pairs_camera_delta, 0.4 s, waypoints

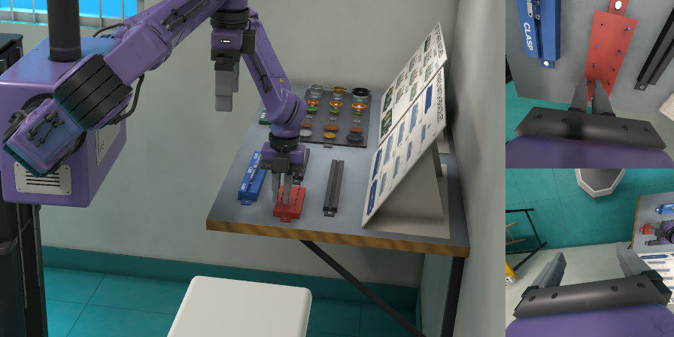R -44 -130 1469, -4 91 40, 8 -40 91, 94. L 65 63 1919, -3 91 40, 99 9 -13, 14. Base. Camera 868, 3 -91 -40

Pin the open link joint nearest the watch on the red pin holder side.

R: position x=+0 y=+0 z=-1 | L: position x=+0 y=-4 z=-2 rotation rx=+0.0 ry=-0.8 rz=-0.1 grip=-14 | base forward=+0 left=+0 turn_left=-0.1
